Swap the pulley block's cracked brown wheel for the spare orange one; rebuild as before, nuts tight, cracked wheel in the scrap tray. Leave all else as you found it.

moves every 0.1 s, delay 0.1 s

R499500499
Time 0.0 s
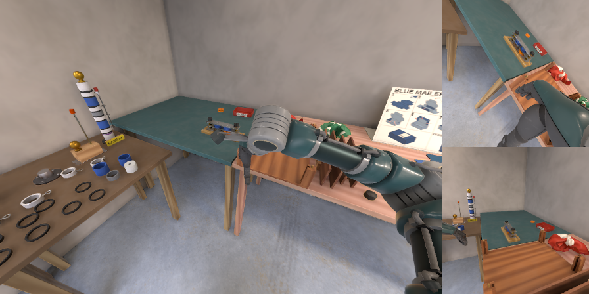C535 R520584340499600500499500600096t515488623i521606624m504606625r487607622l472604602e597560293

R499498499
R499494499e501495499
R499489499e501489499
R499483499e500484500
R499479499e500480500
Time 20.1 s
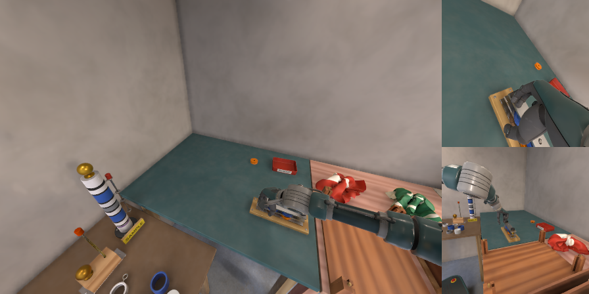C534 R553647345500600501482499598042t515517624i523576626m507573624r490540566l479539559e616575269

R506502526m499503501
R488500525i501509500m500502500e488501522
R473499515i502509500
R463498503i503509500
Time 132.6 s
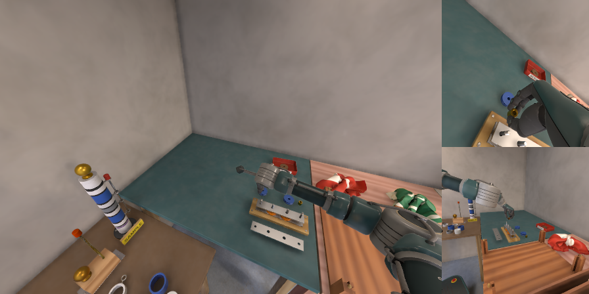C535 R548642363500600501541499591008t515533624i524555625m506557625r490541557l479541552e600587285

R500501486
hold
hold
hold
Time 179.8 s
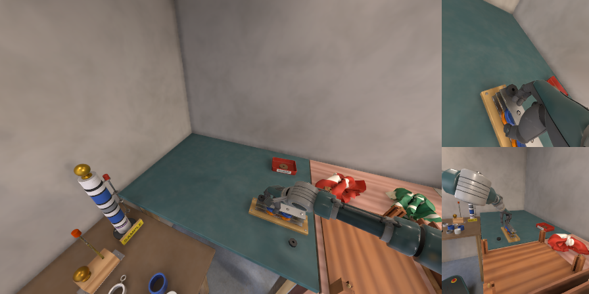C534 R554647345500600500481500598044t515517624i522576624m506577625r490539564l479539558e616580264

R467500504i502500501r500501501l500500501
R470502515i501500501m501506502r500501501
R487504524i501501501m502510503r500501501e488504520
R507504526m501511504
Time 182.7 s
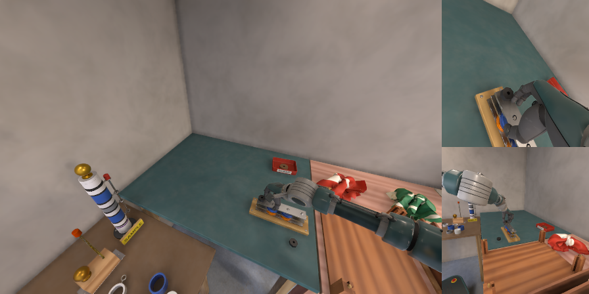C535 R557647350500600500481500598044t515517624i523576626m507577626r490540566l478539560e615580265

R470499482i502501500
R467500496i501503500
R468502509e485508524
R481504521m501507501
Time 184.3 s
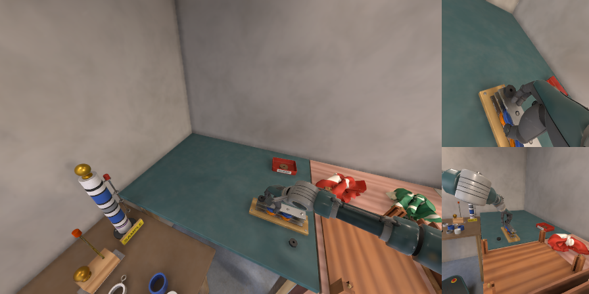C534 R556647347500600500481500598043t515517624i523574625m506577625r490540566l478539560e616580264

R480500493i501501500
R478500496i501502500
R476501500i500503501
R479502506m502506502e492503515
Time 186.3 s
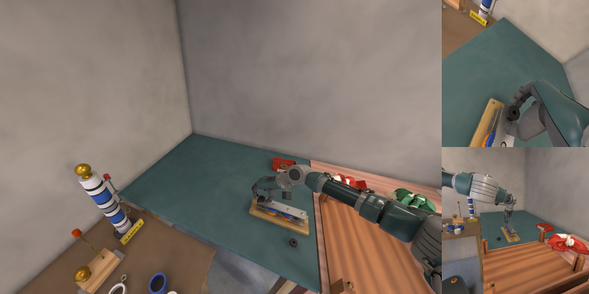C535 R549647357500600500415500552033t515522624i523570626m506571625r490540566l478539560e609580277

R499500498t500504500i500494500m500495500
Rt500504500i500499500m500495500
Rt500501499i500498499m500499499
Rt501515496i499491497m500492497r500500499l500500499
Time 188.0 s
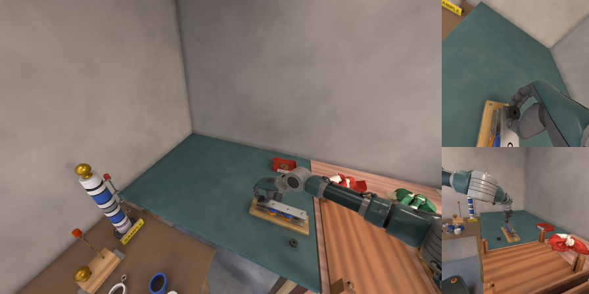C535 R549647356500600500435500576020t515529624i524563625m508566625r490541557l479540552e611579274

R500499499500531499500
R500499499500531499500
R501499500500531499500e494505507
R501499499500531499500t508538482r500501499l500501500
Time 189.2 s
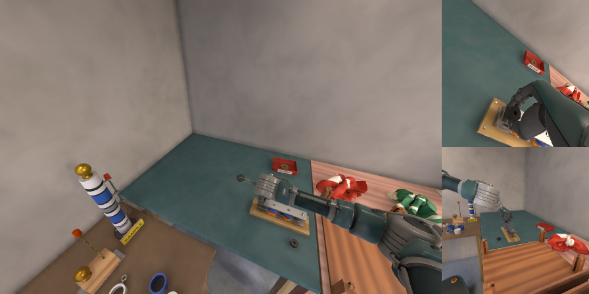C535 R548648356500600500550500587020t510529624i524561625m508567625r490543556l478542551e602588283

R502499497499512499500t514539481e494500507
R502499497499511499500
R502499497499511499500t515539481
R502499497499512500500
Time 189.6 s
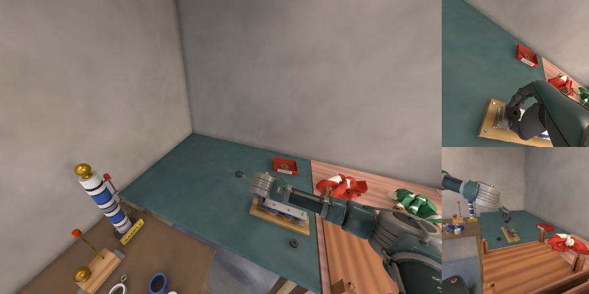C535 R548647356500600500562500578020t510529624i525561625m508567626r490543556l478542551e599589285

R499499499500499500500
Rt517539480m497476488
hold
hold
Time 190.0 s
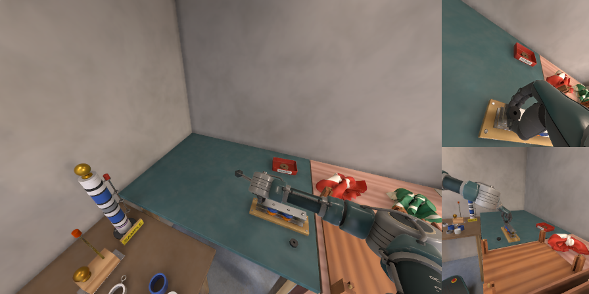C535 R548647357499600501563499577020t513528624i524562625m506566626r490543556l478542551e598589286

Rt512539481i495479491m503482492
Rt510532487i496482493m504486494
Rt504513497i499493498m501495498
R499498499t499500500i501500500m499499500
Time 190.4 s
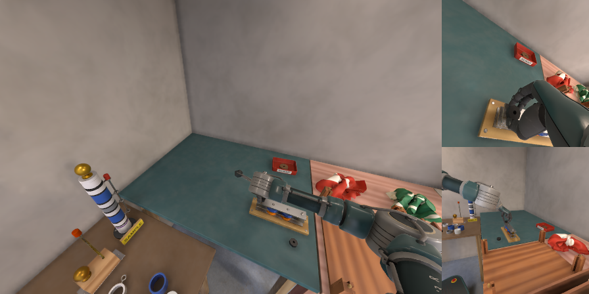C535 R548647357500600501563500577020t515529624i524563626m504564625r490543556l478542551e598589286

Rt500499500i500501500m499500500
Rt500499500i499502500m499501500
Rt501499499i499502500m499502499
R498498499t501496499i499506499m499505499r500499501l500500501
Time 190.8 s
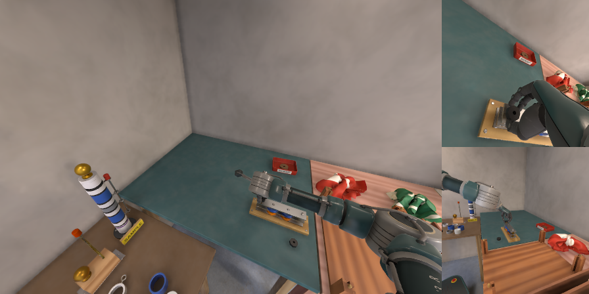C535 R548647357500600500564500577024t514526624i525565626m502565625r490543556l478542551e598589286

R499491499t501490499i500512499m500513499r500498504l501498503
R500483498t500492500i499511499m503512500l501497504
R504480492500497500500t500496501i499506500m503506501r500499507l500499504
R509482483500494500500i499500501m504500501r500499505l500500502
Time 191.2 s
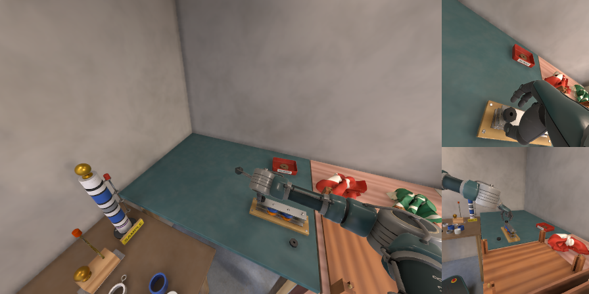C535 R548643356499600501564500577044t515518624i524576625m503577624r490541560l478540554e598588286

R518488471500490500500r500499504l500500502
R525495460500487500500t500499500i500500501r500500502l501500502e536483459
R528499455500485500500t500499500i500501500m501500500r500500502
R528499454500484500500l500500502
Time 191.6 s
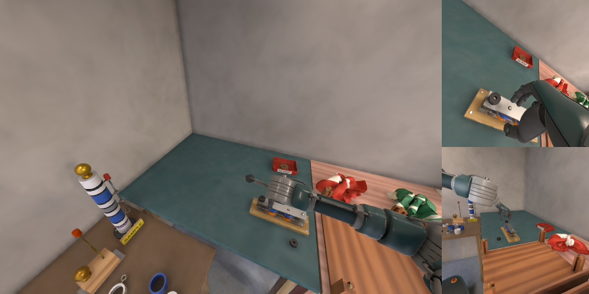C535 R557639343500600501551500586043t515518624i524576626m506576625r490540564l478540557e609583275

R527499455499484500500
R527500455499484500500l500500501
R525507458499485500500l501500501
R522516463500486500500
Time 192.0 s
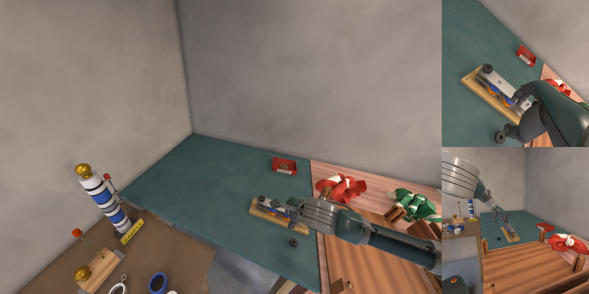C534 R569639325500600500529500596044t515517624i524577626m506576625r490540566l478540559e622573252

R513528477500490500500
R505537491500494500500l500499501
R499536499
R498528500
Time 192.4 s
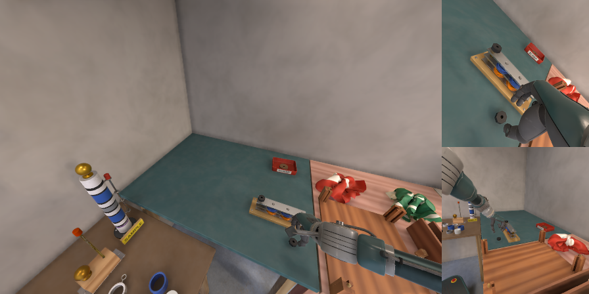C534 R574652317500600500517500599044t515517624i524577626m506576625r490540566l479539560e624568240

R499515499500500500500
hold
R500500499
hold
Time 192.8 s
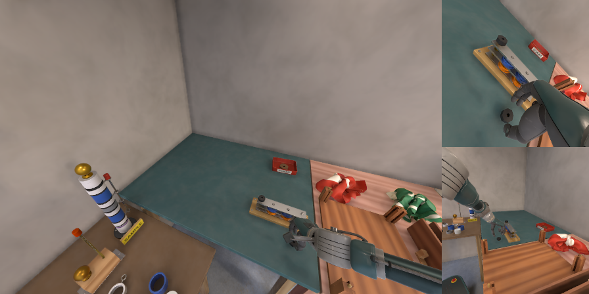C534 R573657317500600500516500599044t515517624i524577626m506576625r490540566l478539560e624571242

R499501500
R500507500
R502515501
R502518501
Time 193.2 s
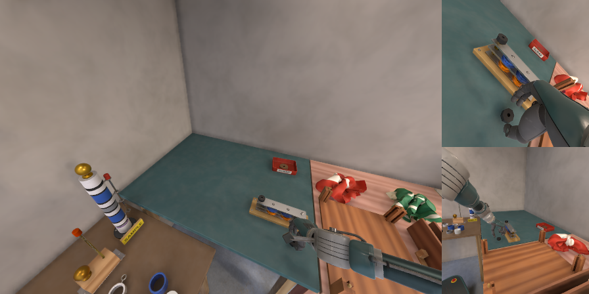C534 R574660318500600500516500599044t515517624i524577626m506576625r490540566l478539560e624572243

R501516501
R499509499
R499503499
hold
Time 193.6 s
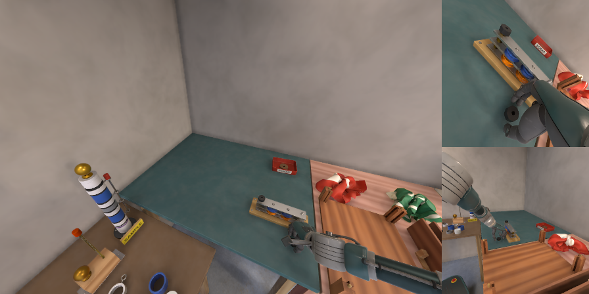C534 R574665318500600500516500599044t515517624i524577626m506576625r490540566l478539560e623575245

hold
hold
hold
R499498500
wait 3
R499500498500499500500t500505500i500494500m500495500
hold
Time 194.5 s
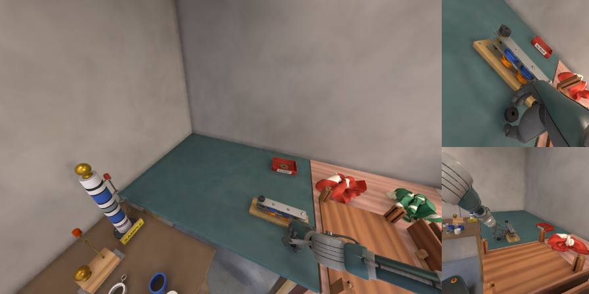C534 R575665318500600500516500599044t515517624i524577626m506576625r490540566l478539560e623575245

R498500498t500505500i500494500m500495500
R498499499501500500500t500504500i500494500m500495500
Rt500504500i500494500m500495500
Rt500504500i500494500m500495500
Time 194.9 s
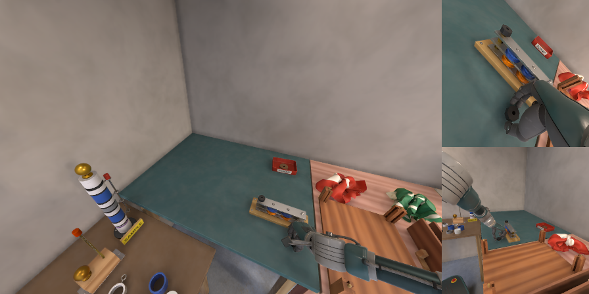C534 R574665318500600500516500599032t515522624i524570626m506570625r490540566l478539560e623575245

Rt500504500i500494500m500495500
Rt499500500i500499500m500495500
Rt500501500i500497500m500499500
Rt501509498i499495498m500498499l501500499
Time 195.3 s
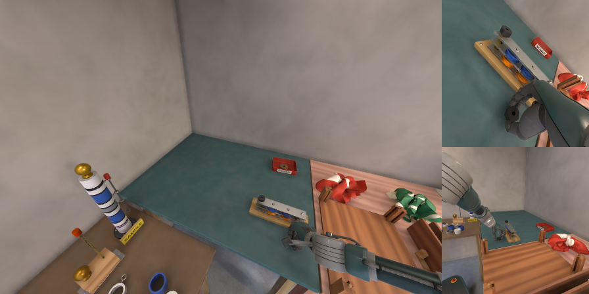C534 R574665318500600500516500599026t515524625i524564626m506565626r490540566l478539560e623575245

Rt501516497i499492498m500496498r500500497l501500497
Ri499493498
R499497499t501515497i499492498m500494498r500500497
R499493499r500500497l501500497
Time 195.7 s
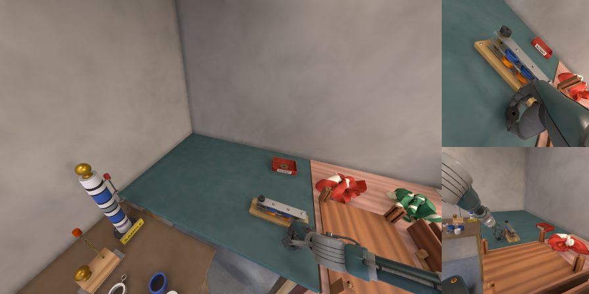C534 R574665318500600500516500599023t515526625i524564626m506565625r490540564l479539558e623575245

R499483499t502514496i498491497
R500473499500499500500r500500497
R500462499500496500500t502515496i498491497m499493497r500501497l500500498
R500457500500492499500t503515496l500500498
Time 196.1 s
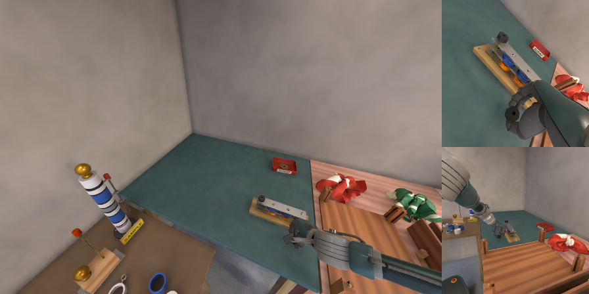C534 R574659318500600500515500599023t515526624i524564626m507564625r490540561l479539555e624572242

R504460507500488499500t503516496r500501497l500501498
R509468515499485500500
R515483526500484501500t502517496i498490498r500501498l500501499
R520495533500484500500l500501499
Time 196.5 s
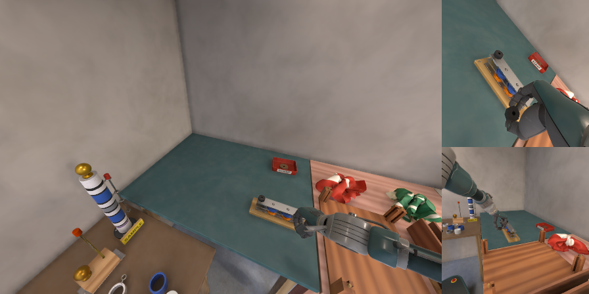C534 R576643321500600500499500600023t515526624i524564626m506564625r490541557l479540552e625565236

R521502534500488500500t502518495i498489497r499501499
R519502531500492500500m500493497r499501499l500501499
R514502523r500502499l500501499
R509501516
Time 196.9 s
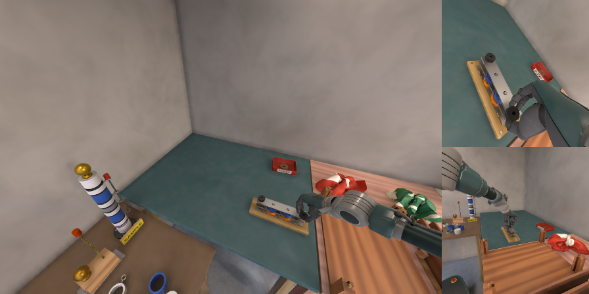C534 R585642335500600499482500598023t515526624i524564626m506564625r490542556l478541551e624567241

R505500508
R501499502501500500500
hold
R499500498
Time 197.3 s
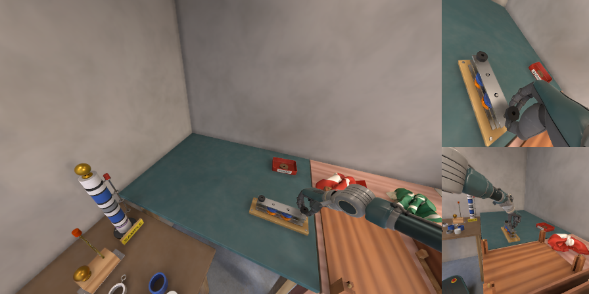C534 R588642339500600500481500598023t515526625i524564626m506564625r490543556l478542551e624569243

hold
R499502500
R499503500
R499504499
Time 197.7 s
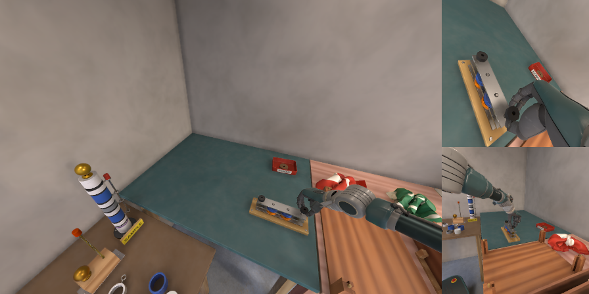C534 R588643339500600500481500598023t515526625i524564626m506564625r490543556l478542551e624569243

R499505499
R499505499
R499505499e500498503
R499505499
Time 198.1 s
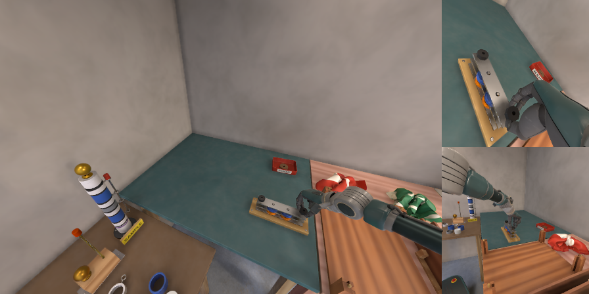C534 R588645340500600500481500598023t515526624i524564626m506564625r490543556l478542551e624569244

R499503499t501518495m500493498
R499499499
R499499499
hold
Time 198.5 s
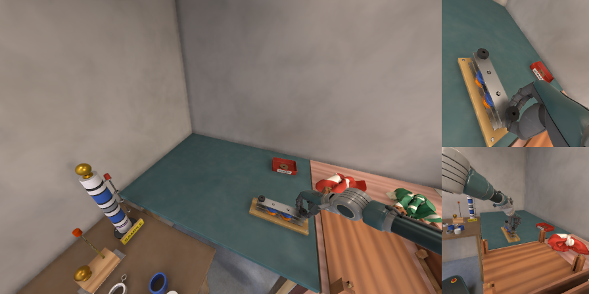C534 R588646340500600501481499598023t515526624i524564626m506564625r490543556l478542551e624569245

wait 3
R499500498t501517496i498490497m500494498
R499500497t500508498i499495498m500497499
R500500494t500499500i500501500m500501500
R501500492
R501501490499500499500t500497500i500501500m500501500
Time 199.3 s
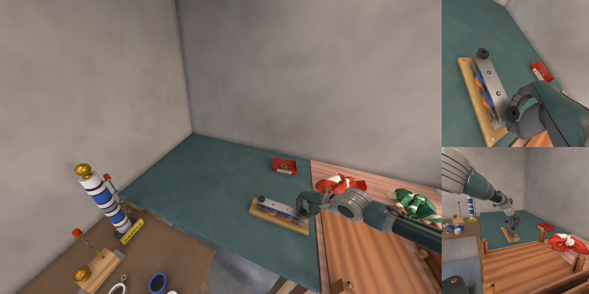C535 R588646339500600501481499598024t515526624i524566626m506565626r490543556l478542551e624569244

R502501490t500496500m500500499
R507502493t500495500i499499499m500500499
R514502495t500492500i498505498m500505498r500498504l500499504
R520502490499500500500t500494500i498504498m500506498l500499503
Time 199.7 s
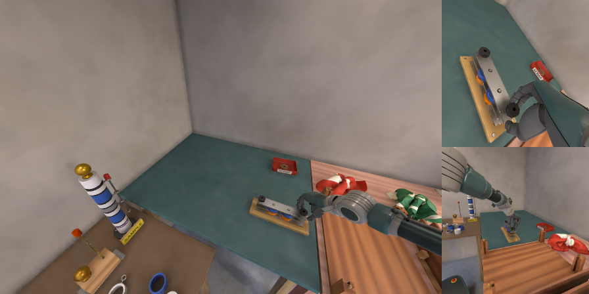C535 R590646337500600501481499598035t515522624i525574627m506572626r490543556l478542551e624568242

R520502482t500497500i498501498r500498507l501498506
R508501475m501502500l500500503
R492500472i499495499l500500503
R477499479i500495499r500500502l500500502
